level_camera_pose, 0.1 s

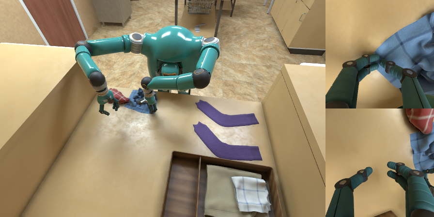R -333 741 617, 0 100 0, 67 0 75, 33, tips 0 -25 145, 12 25 147, -12 25 146. L -118 864 713, 0 100 -1, -54 0 84, 0, tips 0 7 142, 12 -9 144, -12 -9 144. Base. Camera 878, -4 77 64, 100 5 0
R417685404500600500567500575033t500500500i500500500m500500500 L471716428500600499446500584000t500500500i500500500m500500500 B500500500

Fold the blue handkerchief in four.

R417686404500600500567500575033i500499500m500499500 L471717428500600499446500584000t500493498i500504499m500504499
